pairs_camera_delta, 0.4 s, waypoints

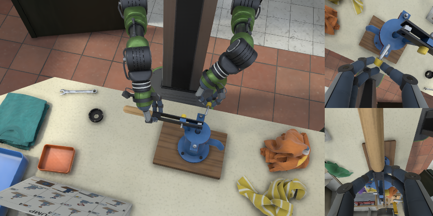R -23 23 1126, 30 53 79, 24 -85 47, 16, tips 0 -17 145, 12 16 146, -12 16 146. L 166 -23 1151, -5 63 78, -98 10 -14, 4, tips 0 10 144, 12 -17 147, -12 -5 143. Camera 1277, 1 -46 -89

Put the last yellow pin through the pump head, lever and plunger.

R: position x=+0 y=+0 z=-1 rotation rx=+0.0 ry=-0.1 rz=+0.0 grip=-15 thumb thumb_x=+0 thumb_y=+26 thumb_z=-12 index index_x=+0 index_y=-22 index_z=-10 middle middle_x=+0 middle_y=-21 middle_z=-9 | L: position x=-21 y=+15 z=-10 rotation rx=+0.0 ry=-0.4 rz=+0.3 grip=-4 thumb thumb_x=+0 thumb_y=-9 thumb_z=-4 index index_x=+0 index_y=+14 index_z=-6 middle middle_x=+0 middle_y=+0 middle_z=+0
